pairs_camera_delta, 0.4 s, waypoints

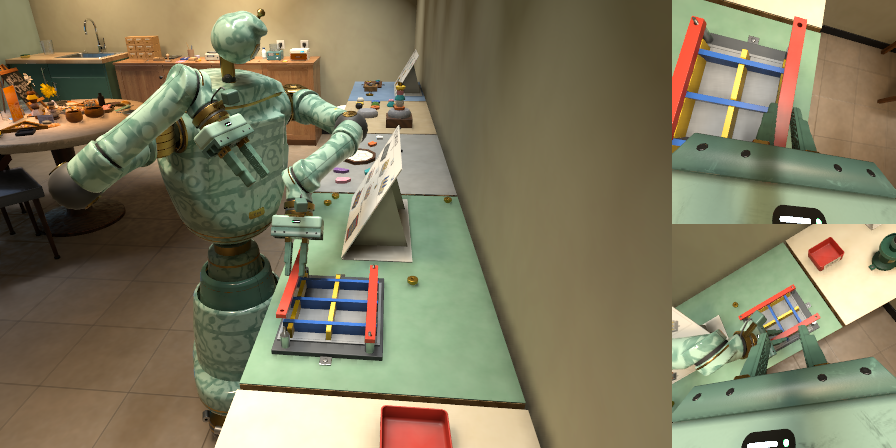R -158 -96 903, 60 79 10, -41 42 -81, 40. L -91 104 1016, -6 99 -16, -99 -4 11, 19. Base. Camera 652, -2 -89 -45

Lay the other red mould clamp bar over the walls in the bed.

R: position x=+0 y=+1 z=-1 rotation rx=+0.1 ry=+0.0 rz=-0.1 | L: position x=+0 y=+1 z=-1 rotation rx=+0.1 ry=+0.0 rz=-0.1 grip=-19 | base forward=-2 left=+1 turn_left=+0.4
